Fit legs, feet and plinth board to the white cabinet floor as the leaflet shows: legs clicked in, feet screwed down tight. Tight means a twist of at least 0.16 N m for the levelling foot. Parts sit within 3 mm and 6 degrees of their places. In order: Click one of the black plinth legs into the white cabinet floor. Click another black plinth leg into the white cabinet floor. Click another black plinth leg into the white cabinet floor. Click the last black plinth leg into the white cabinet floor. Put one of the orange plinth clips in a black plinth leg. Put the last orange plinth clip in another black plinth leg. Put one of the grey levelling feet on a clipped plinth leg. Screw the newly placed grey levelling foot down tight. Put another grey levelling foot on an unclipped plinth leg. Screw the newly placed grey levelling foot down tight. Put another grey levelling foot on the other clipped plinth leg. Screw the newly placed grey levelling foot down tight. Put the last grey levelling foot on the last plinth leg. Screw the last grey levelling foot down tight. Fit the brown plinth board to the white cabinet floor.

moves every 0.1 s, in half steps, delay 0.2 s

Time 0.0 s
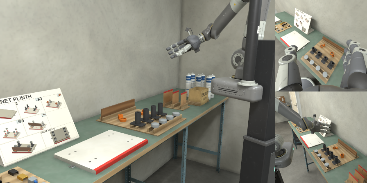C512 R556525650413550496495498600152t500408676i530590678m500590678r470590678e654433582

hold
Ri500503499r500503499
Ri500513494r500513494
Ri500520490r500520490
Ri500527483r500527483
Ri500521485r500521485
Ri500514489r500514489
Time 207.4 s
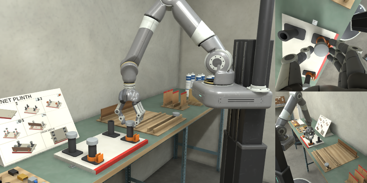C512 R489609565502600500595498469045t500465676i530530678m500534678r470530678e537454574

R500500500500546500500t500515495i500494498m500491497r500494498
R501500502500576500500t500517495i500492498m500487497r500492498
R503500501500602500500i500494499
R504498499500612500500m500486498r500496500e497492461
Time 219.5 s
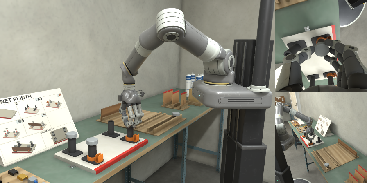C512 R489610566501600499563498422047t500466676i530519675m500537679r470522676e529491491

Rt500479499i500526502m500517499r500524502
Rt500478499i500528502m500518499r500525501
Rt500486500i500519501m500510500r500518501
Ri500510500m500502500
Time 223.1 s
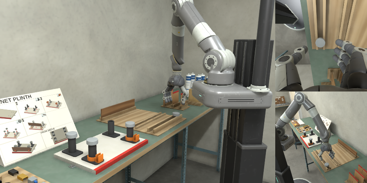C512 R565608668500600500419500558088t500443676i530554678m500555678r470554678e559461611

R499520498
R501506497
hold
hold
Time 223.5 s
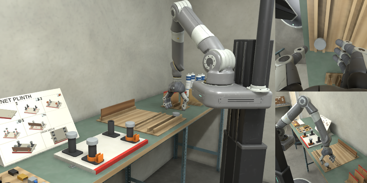C512 R566616669500600500417500556088t500443676i530554678m500555678r470554678e558465615

hold
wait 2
R499508498t500506500i500494500m500494500r500494500
R501518497t500512500i500488500m500488500r500488500
R502530496t500512500i500488500m500488500r500488500
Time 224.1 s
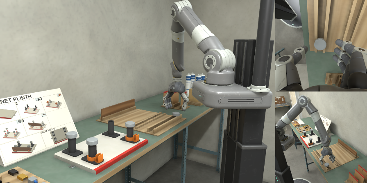C512 R566616669500600500417500556088t500443676i530554678m500555678r470554678e558465615

R502536496t500512500i500488500m500488500r500488500
R501532497t500512500i500488500m500488500r500488500
R500524500t500512500i500488500m500488500r500488500
R500512500t500501500i500499500m500499500r500499500
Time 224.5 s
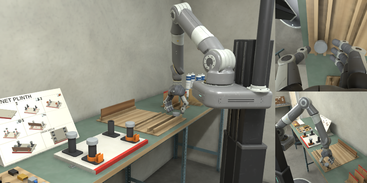C512 R566623668500600500417500556061t500456676i530540678m500541678r470540678e559469619

Rt500505499i500498500m500497500r500498500
Rt500510497i500496499m500495498r500495499
Rt500517496i500491498m500490498r500491498
hold
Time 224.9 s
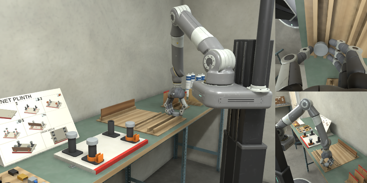C512 R566625668500600500417500556047t500463676i530533678m500534678r470534678e559470620

Ri500494499m500488498r500495499
Rm500486497r500496500
Ri500497500m500485497
Rt500512497
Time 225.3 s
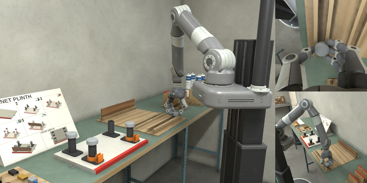C512 R566625668500600500417500556044t500469675i530525676m500535679r470525676e559470620

hold
hold
R500488500
R500474500t500510498
R500450500t500509498i500501500m500486497r500501500
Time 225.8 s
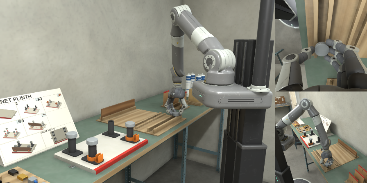C512 R566625668500600500417500556043t500469675i530523676m500535679r470523676e559470619

R499430498500498500500t500507498m500488497
R495416496500494500500t500507499i500502501m500488498
R489414491500490500500t500506499r500501501
R474420479500478500500m500486497
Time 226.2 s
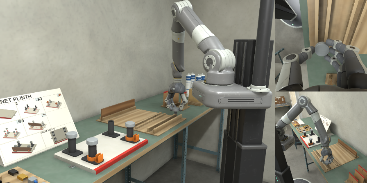C512 R566613668500600500417500555044t500469675i530523676m500536679r470524676e560460610

R458432466499462498500t500507498m500488497
R438456448499442498500t500506499m500489498
R422482435499428498500t500505499i500501500m500490498r500501500
R412496427499420498500t500504499
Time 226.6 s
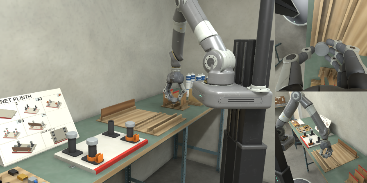C512 R559596662500600501406499535044t500468676i530524677m500535679r470525677e562450597

R407500423497414499500t500503499i500502500m500491498r500502500
R406500422498414501500
R405500422500414500500t500505499m500489498e483492468
R407498423500414500500t500508498i500498500m500488498r500498500e478496471
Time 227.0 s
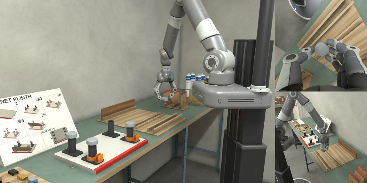C512 R539595646500600500404500472045t500467676i530526677m500535679r470526677e561446589

R405500422498414501500t500512497i500496499m500486497r500496499
R405500422498414501500t500513497
R407500423498414501500t500511497m500488497
R406500422500414500500t500508498i500501500m500489497r500501500
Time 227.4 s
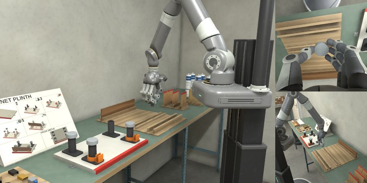C512 R518595628500600500442500418043t500468676i530524677m500535679r470524677e556446584

R405500422500414500500t500505499i500502501m500489498r500502501
R405500422498414501500t500503499i500503501m500490498r500503501
R407500423498414501500i500503501
R407500423499414503500t500502499m500491498r500502500
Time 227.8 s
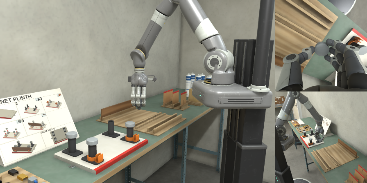C512 R496595611501600500506500400044t500468676i530524677m500535679r470524677e549449581

R407500423499416503500t500504499m500489498
R416498429500422500500t500507499i500499500m500488498r500499500
R427502439500432500500t500511497i500497499m500487497r500497499
R440512451498446501500t500513497i500496499r500496499
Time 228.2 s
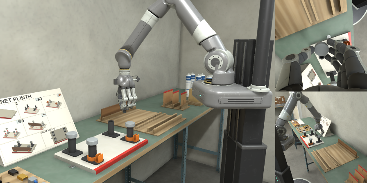C512 R476595593500600500567500425044t500466676i530526677m500534679r470526677e541454580

R456522464498460501500t500511497i500498499m500488497r500498499e470530513
R477526480499478503500t500509498m500489497e479524515
R491524494499492503500t500506499i500502501m500489498r500502501e487516509
R499514498t500504499m500490498e492508503
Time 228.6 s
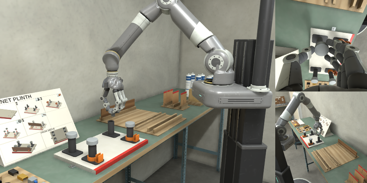C512 R464598584500600500590500455044t500468676i530523676m500535679r470523676e534460582

Ri500502501r500503501e498502501
Rt500503499i500502500m500491498
Rr500502500
hold
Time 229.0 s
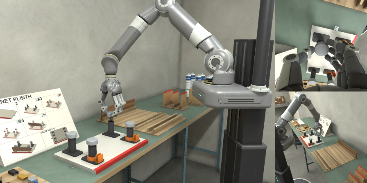C512 R463601583500600500590500457045t500467676i530526677m500535679r470526677e533461583

Rt500507499i500499500m500489498r500499500
Rt500511497i500497499m500487497r500497499
Rt500513497i500496499m500486497r500496499
Rt500512497
Rt500509498i500499500m500488497r500499500
Rt500506499i500502501m500489498r500501501
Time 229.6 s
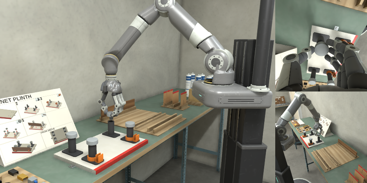C512 R463601583499600500590500457043t500468676i530523676m500535679r470523677e533461583

Rt500504499i500503501m500490498r500503501
Rt500503500i500504501m500491498r500503501
R497504502501500497500t500502499m500492498r500503500
R493508505498500494500
R493514505
R498516504501500497500t500506499m500491498r500499500e493516514
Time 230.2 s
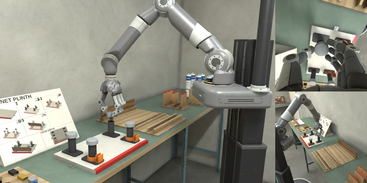C512 R463602584502600499590498457045t500466676i530526678m500534679r470527677e531463583

R501514502t500510498i500498500m500489498r500497500e497514517
R500510500t500515496i500495499m500486497r500495499e497510514
R500506500t500515496e498504508
Rt500511497i500497499m500487497r500498499e499502503
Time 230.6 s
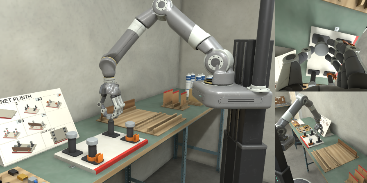C512 R462605584503600500590497457044t500468676i530525677m500534679r470524677e530466586

Rt500507498i500501500m500488497r500501500
Rt500504499i500503501m500489498r500503501
R500500500m500487497
R500504500500502500500t500509498i500499500m500485497r500499500
R500508500500504500500t500514496i500496499m500483496r500496499
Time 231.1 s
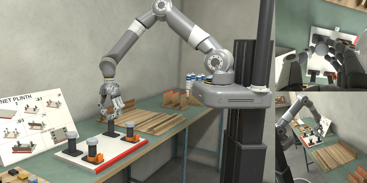C512 R462605584503600500590497457044t500468676i530524677m500535679r470525677e530466587

R500508500500512500500
R500508500500526500500t500514496m500483496
R503504501500562500500t500513497m500484497
R503502501498598501500t500511497m500485497
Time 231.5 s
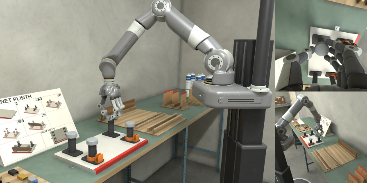C512 R462607584503600499585497447043t500469676i530521677m500535679r470521676e529467586

R503504501500612500500i500501500m500486497r500501500
R504502499500616500500t500510498
R504502499500616500500t500509498m500487497
R503502498500616500500i500501500m500485496e492490452
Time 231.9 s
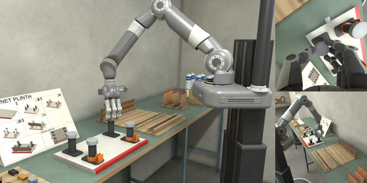C512 R463607585501600497520497402043t500469676i530521677m500535679r470522676e528465580

R503504498500616500500
R503504498500616500500
R502502496500616500500t500511497i500499500m500484497
R501502497500616500500t500512497r500499500
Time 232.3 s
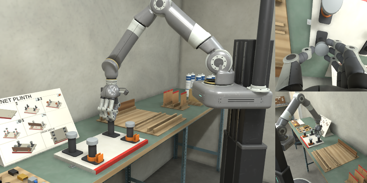C512 R463607584498600497436497423043t500468676i530522677m500535679r470522676e527463570

R501502497500614500500m500483496
R501502497500616500500
R499504496500616500500t500511497m500486497
R498502497500614500500
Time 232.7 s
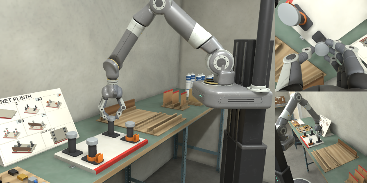C512 R464607584497600499400497502043t500469676i530521677m500535679r470521676e525463559

R498502497500614500500t500509498i500501500r500501500
R498504497500616500500m500487497e483522432
R497502499502616499500t500508498r500502500
R497502499502616499500t500509498m500485496
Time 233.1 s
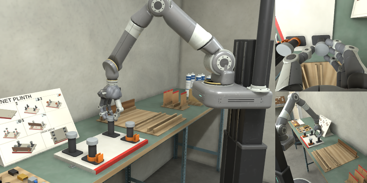C512 R464607583497600502439497579043t500468676i530522677m500535679r470522676e522466546

R497504499500616500500t500510497m500484496r500500501
R498502501500616500500t500511497i500499500r500499500
R498502501500614500500t500513497m500483496r500498500
R498504501500614500500
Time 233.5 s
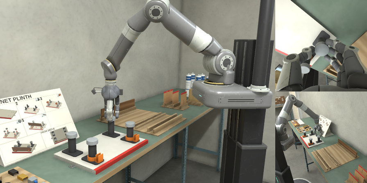C512 R463607583500600503523497597043t500468676i530522677m500535679r470523677e518473533

R499502503500616500500t500512497m500484497
R499502503500616500500t500510497m500486497r500501500
R499504503500614500500t500509498i500501500
R501504504500616500500t500508498i500502500m500487497r500502500
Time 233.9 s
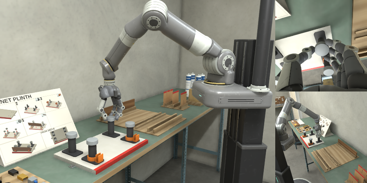C512 R462608583502600502590497543043t500469676i530521677m500535679r470521677e515482522

R502502503500616500500t500507498
R502502503500616500500
R502504503499616498500t500510497i500499500m500485496
R501502502500606500500t500513497i500498500m500483496r500498500
